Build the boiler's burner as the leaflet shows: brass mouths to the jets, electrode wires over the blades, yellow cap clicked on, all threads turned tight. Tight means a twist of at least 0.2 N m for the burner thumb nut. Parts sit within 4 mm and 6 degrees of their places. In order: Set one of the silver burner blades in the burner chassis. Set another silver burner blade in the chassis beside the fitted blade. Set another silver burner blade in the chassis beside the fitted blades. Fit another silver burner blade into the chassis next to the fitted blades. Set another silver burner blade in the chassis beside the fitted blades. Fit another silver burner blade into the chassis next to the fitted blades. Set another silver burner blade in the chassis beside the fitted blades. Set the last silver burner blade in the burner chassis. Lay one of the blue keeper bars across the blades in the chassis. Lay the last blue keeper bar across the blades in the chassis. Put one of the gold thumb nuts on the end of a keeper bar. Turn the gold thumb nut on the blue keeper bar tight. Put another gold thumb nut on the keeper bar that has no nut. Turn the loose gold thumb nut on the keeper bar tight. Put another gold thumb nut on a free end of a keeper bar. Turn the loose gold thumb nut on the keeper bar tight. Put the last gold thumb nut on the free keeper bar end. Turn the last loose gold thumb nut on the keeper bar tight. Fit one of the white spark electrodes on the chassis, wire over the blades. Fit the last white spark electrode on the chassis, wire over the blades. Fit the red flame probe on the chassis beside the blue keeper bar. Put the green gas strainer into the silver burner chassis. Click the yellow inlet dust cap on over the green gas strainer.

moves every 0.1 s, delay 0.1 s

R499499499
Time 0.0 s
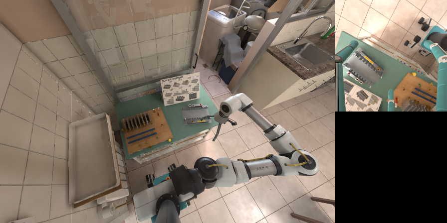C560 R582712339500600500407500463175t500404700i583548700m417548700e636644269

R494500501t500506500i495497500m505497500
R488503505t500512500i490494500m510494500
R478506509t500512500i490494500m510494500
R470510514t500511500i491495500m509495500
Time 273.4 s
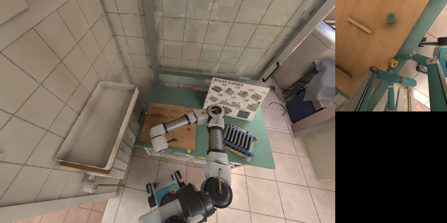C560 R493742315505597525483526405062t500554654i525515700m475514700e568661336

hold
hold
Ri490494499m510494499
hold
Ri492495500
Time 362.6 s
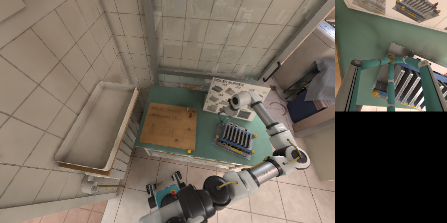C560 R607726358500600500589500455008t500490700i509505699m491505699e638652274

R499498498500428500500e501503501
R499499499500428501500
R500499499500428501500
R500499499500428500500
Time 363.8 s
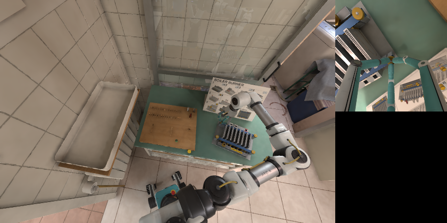C560 R607726358500600500499500600008t500490699i509505699m491505699e638652274

R499502499500549500500
R499502499500563500500
R499502499500571500500
R499502499500574500500m499500501
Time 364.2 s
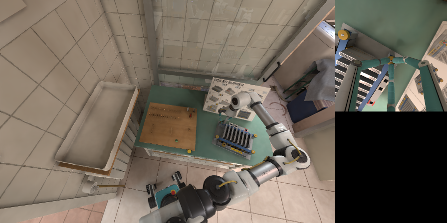C560 R608727358500600500553500585008t500490699i509506699m492505699e639651274

R499502499500575500500
R499502499500575499500i501499501
R499502499500575499500
R499503499500575500500
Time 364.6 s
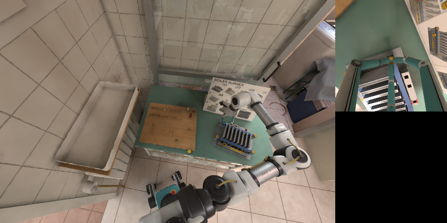C560 R608727358500600500599500514007t500490699i509505699m492506699e639651274

R499503499501575500500m498499501
R500503499500575500500
R499503499500575500500i501501501
R499503499500575500500
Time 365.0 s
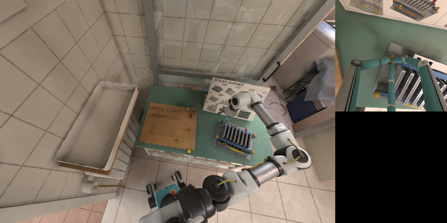C560 R608727358500600500574500433007t500490699i509504699m492506699e639650274

R499503499500575499500m497498501
R499503499500575500500
R499503499500575500500t500499501
R499503499500575500500
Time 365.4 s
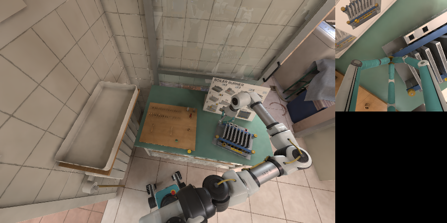C560 R608727358500600500496500400007t500490699i509504699m492506699e639650274

R499503499500575500500i501502501
R499503499500575500500
R499503499500575500500t500498500m497499501
R499503499499575500500
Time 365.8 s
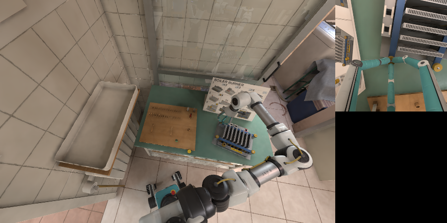C560 R608727358500600501420500439007t500490700i509504700m491505700e639649274

R500503499499575500500
R500503499500575500500
R500503499500575500500i501503501e501507502
R500503499500574500500
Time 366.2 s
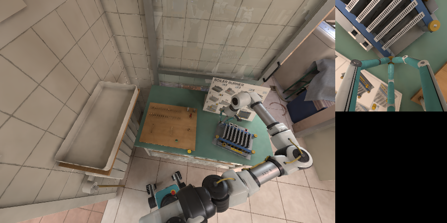C560 R608727358500600500405500532008t500489699i509504699m491505700e639649274

R499503499500566500500
R499503499500555499500t500501500i501503501
R500503499499535499500
R500503499i501504501
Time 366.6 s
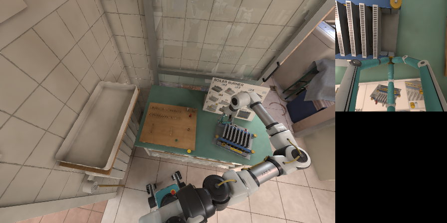C560 R608727359500600501442500582008t500488700i509504699m491505699e639651274

Rt500502500m497500501
R500503499500502500500
hold
Rt500502499i501504501
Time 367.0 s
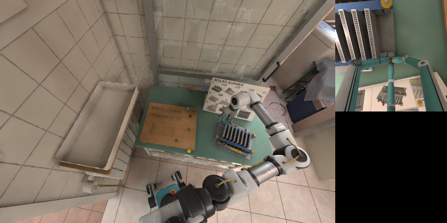C560 R608727359500600500450500586008t500489700i509505699m491505699e639651275

R500502499
R500499499
R500496499500498500500t500503499
R499495499500486500500i501504501m496500501
R499495499500470500500t500501500
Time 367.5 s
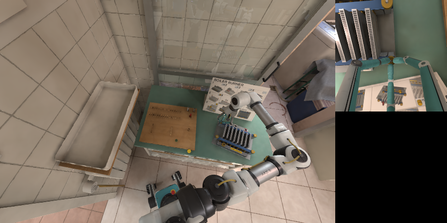C560 R608727358500600500448500586009t500491699i509508700m489505700e639651274

R499497498500452500500t500499500i500498499m501501499
R499498499500438500500i499497499m503500499
R499499499500430500500
R499498499500427500500
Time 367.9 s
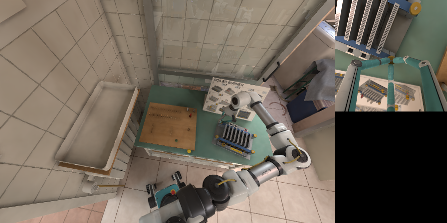C560 R607726358500600500406500534009t500490699i509506699m490505699e638650274

R499498499500426500500i500499500m501500500
R499498498500426500500
R500499498500426500500
R500499499500426500500
